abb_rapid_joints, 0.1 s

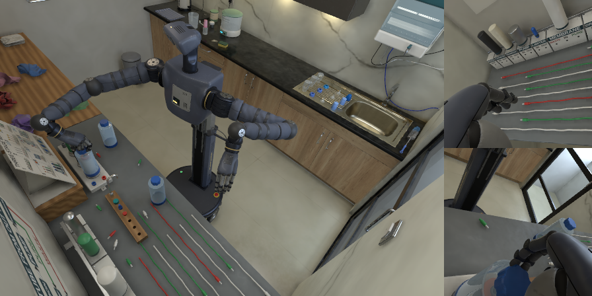R joints 80 33 -77 49 113 -107 -114, 574 -264 1087, 0 1 -100, -70 71 0, 40, tips 16 17 124, 24 72 125, 6 73 125, -10 43 56, -22 42 51. L joints 107 107 -85 137 74 -83 49, 360 429 1211, 0 0 -100, -94 -34 0, 96, tips 15 12 123, 21 -106 124, 4 -106 125, -13 -107 122, -28 -104 102. Torso joints 828. Base. Camera 915 702 2079, -60 -31 -74, -56 82 11
T_ROB_R: MoveAbsJ [80.2,33.5,-77.0,49.5,112.5,-107.5,-114.1], vmax, fine, tool0;
T_ROB_R: g_MoveTo 39.9;
T_ROB_R: Set_thumb [16.0,17.3,124.4];
T_ROB_R: Set_index [23.9,71.8,125.4];
T_ROB_R: Set_middle [6.3,72.5,125.3];
T_ROB_R: Set_ring [-10.4,43.2,55.7];
T_ROB_R: Set_little [-22.1,42.2,51.0];
T_ROB_L: MoveAbsJ [106.5,107.0,-84.9,137.0,74.1,-83.4,48.8], vmax, fine, tool0;
T_ROB_L: g_MoveTo 96.0;
T_ROB_L: Set_thumb [15.1,12.0,123.1];
T_ROB_L: Set_index [21.1,-105.7,124.2];
T_ROB_L: Set_middle [4.0,-106.2,125.3];
T_ROB_L: Set_ring [-12.5,-106.9,121.6];
T_ROB_L: Set_little [-28.1,-104.4,102.2];
Set_torso [827.7];
Set_base [0.0,0.0,0.0];

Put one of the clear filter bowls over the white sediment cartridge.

T_ROB_R: MoveAbsJ [79.3,33.3,-76.9,49.3,112.0,-106.7,-114.4], vmax, fine, tool0;
T_ROB_R: g_MoveTo 24.9;
T_ROB_R: Set_thumb [18.1,41.5,119.2];
T_ROB_R: Set_index [22.7,59.6,122.6];
T_ROB_R: Set_middle [6.0,60.3,121.4];
T_ROB_R: Set_ring [-10.6,43.5,55.4];
T_ROB_R: Set_little [-21.4,41.3,50.7];
T_ROB_L: MoveAbsJ [106.5,107.1,-84.9,137.0,74.1,-83.4,48.7], vmax, fine, tool0;
